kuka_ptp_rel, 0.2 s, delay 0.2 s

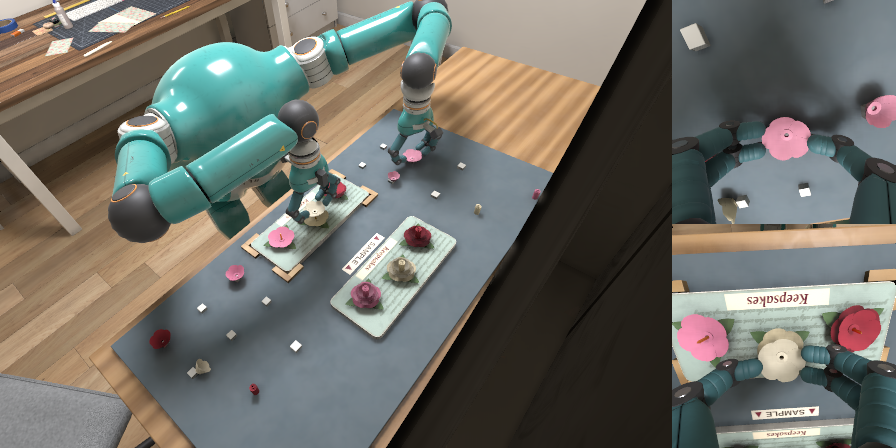R joints 130 53 -70 109 108 -95 -12, 434 -37 57, -1 3 -100, -16 99 3, 36, tips 0 -29 130, 12 24 131, -12 23 131. L joints 123 91 -76 121 -74 92 -42, 444 267 23, 1 2 -100, -18 -98 -3, 39, tips 0 31 130, 12 -25 131, -12 -25 131. Torso joints 319. Base. Camera 947 -353 715, -52 37 -77, 65 76 -7

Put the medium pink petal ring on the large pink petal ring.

R: PTP_REL {A1 -0.50, A2 -0.01, A3 -0.17, A4 0.34, A5 -0.51, A6 0.35, A7 0.11}
R: GRIP(32.5)
L: GRIP(36.4)
L: SET_thumb({thumb_x 0.0, thumb_y -0.9, thumb_z -0.8})
